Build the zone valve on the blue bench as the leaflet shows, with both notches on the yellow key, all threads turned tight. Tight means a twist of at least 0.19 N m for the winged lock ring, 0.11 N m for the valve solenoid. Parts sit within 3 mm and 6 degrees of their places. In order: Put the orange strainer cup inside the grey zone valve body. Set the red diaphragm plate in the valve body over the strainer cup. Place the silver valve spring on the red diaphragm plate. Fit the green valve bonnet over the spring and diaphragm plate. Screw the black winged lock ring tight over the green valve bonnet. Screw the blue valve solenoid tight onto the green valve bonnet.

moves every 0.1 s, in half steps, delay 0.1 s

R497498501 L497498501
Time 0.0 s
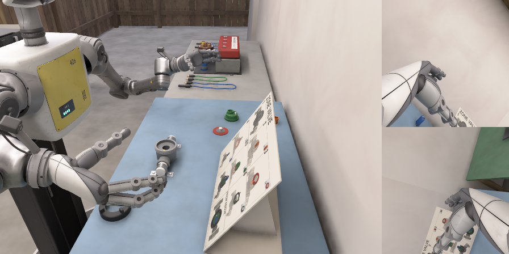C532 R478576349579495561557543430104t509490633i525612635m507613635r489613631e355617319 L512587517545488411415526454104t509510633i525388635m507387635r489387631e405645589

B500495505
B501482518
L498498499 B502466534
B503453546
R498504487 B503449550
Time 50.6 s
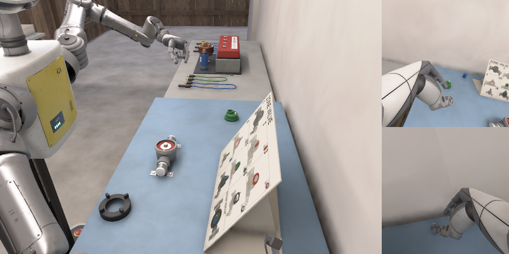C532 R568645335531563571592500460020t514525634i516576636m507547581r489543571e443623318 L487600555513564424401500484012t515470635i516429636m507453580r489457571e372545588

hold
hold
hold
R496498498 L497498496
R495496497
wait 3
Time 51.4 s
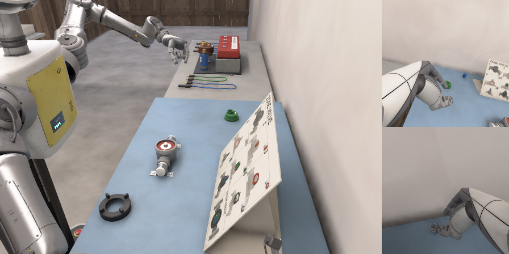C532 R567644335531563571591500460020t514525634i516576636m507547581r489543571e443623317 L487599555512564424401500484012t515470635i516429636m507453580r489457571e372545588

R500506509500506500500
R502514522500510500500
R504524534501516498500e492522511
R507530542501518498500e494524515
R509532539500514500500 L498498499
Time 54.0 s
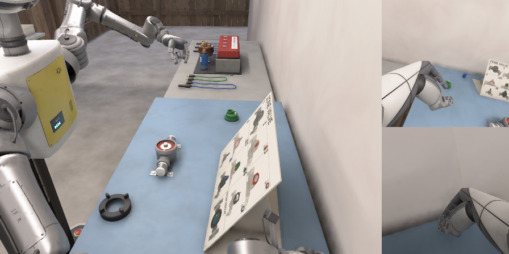C532 R572646347541562566585500447007t516533634i517567635m507547573r489544564e443625319 L487599555512564424401500484012t515470635i516429636m507453580r489457571e372545588

hold
Rt501511497m500500497r500501498
R498496499
R495482497t501511497m500501498r500502499
R492462489500498500500
R480436466501494498500
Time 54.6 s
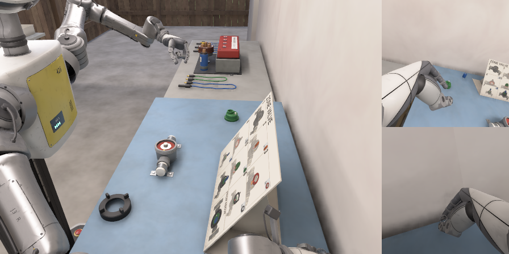C532 R572644347541562566585500447007t516533634i517567635m507547569r489546561e443624318 L487599555512564424401500484012t515470635i516429636m507453580r489457571e372545588

R467416444503488499500e487472470
R457402427503484499500e487466466
R455398424503484499500e488460467
R454394421503484499500
R454394425503482499500
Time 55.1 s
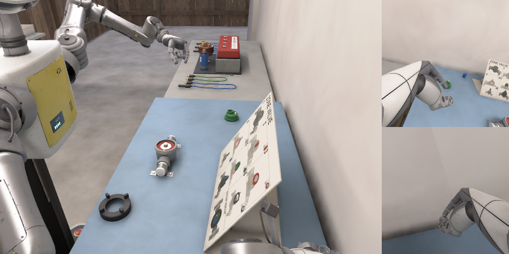C532 R564623333535561571590500456008t516533634i517567635m507548568r489547560e440616310 L487599555512564424401500484012t515470635i516429636m507453580r489457571e372545588

R449392434503482499500
R443388454503482499500
R437390491503482499500
R432400534503484499500
R435422574502488501500
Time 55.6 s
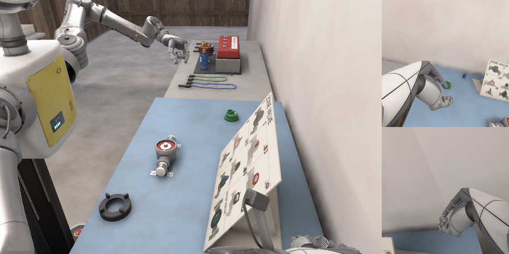C532 R550595320524560577595500470008t516533634i517567635m507548568r489547560e436602301 L487599555512564424401500484012t515470635i516429636m507453580r489457571e372545588

R441446605499492502500e482496488
R453466622499494502500
R458478629500494500500
R459482632500496500500
R459484632
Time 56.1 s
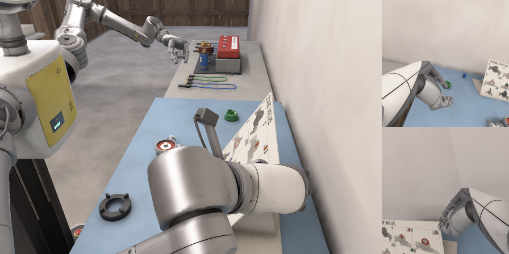C532 R537582342519560577597500476008t516533634i517567635m507548568r489547560e431600297 L487599555512564424401500484012t515470635i516429636m507453580r489457571e372545588

R459484632500498500500
R460484633500496500500e536492517
R460484633e548490526
R459484630499496502500e555486529
R458486629497496501500e561484535
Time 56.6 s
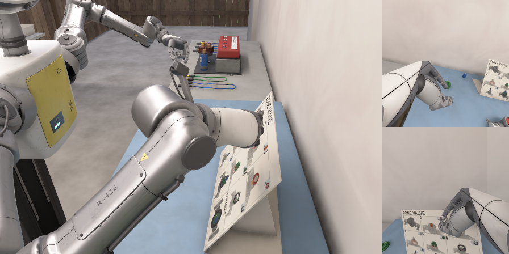C532 R527579376518561577598500478008t516533634i517567635m507548568r489547560e437597300 L487599555512564424401500484012t515470635i516429636m507453580r489457571e372545588

R453492629498494499500e565490544
R451504626500492500500
R446518621500490500500
R441534614500486500500
R437548605500482500500
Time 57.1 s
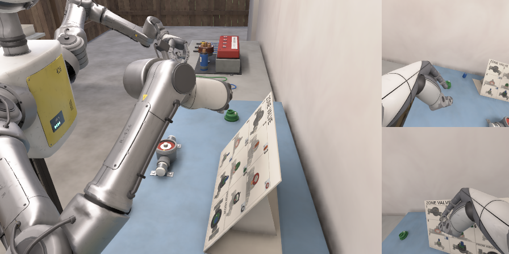C532 R514579412513562577599500483008t516533634i517567635m507548568r489547560e452594310 L487600555512564424401500484012t515470635i516429636m507453580r489457571e372545588

R436564593500478500500
R433576582500476500500e514562542
R434588569500474500500
R434598560500472500500
R435602554500472500500
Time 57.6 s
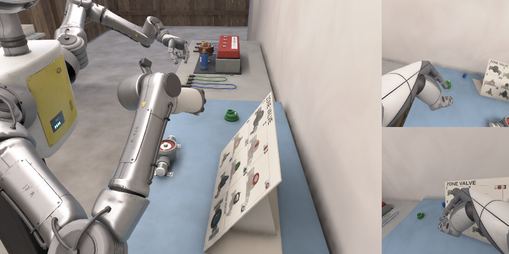C532 R498596436499563578600500502008t516533634i517567635m507548568r489547560e458607321 L487600555512564424401500484012t515470635i516429636m507453580r489457571e372545588

R434604551502472501500
R439598547502474501500
R443590542500476500500
R456576531500482500500
R468564521499486502500
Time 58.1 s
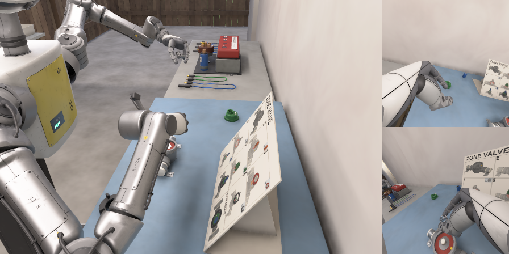C532 R481622450481562576597499525008t516533634i517567635m507548568r489547560e451624325 L487600555512564424401500484012t515470635i516429636m507453580r489457571e372545588

R481550510t503512497i501490497m500501500e478532507
R491540504500496500500e481526506
R496526500
R498516499
R499508497
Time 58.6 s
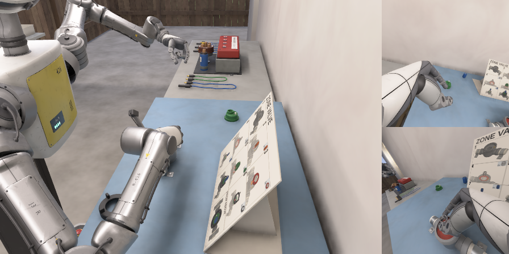C532 R476634453475563574595500532008t516534634i517567635m507549568r489547560e446631327 L487600555512564424401500484012t515470635i516429636m507453580r489457571e372545588

hold
hold
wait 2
R496502500
R496504500
R496508500
